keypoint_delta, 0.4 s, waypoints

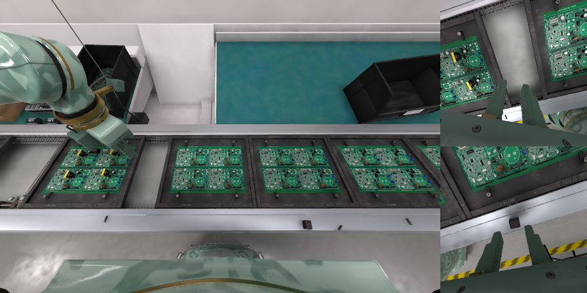R 760 366 45, 0 100 0, 100 0 -10, 34. L -238 319 191, 0 100 0, 88 0 -48, 23. Base. Head 0 57. Camera 493, 0 84 54, 100 0 0

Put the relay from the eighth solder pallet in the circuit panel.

R501505500505499500496499501 L500500500
